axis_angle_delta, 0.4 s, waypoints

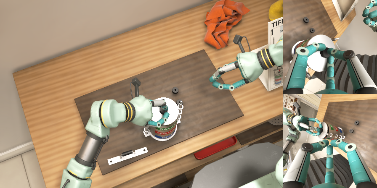R 440 -79 256, 21 79 -58, -15 -56 -82, 6, tips 0 -12 147, 9 5 147, -9 5 147. L 439 98 191, 1 -80 -60, -1 -60 80, 13, tips 0 1 143, 20 -10 146, -19 -8 146. Base. Camera 61 313 1205, 41 -15 -90, -39 -92 -3

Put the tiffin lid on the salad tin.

right position: 0.0 0.0 0.0; gripper: 0.3; thumb: 0.0 0.2 0.0; index: -0.1 0.0 0.0; middle: 0.0 -0.1 0.0
left position: 0.0 0.0 -0.6; gripper: 0.0; thumb: 0.0 0.0 0.0; index: -1.4 0.3 -0.5; middle: 1.4 0.2 -0.5
base: 0.0 0.0 0.0
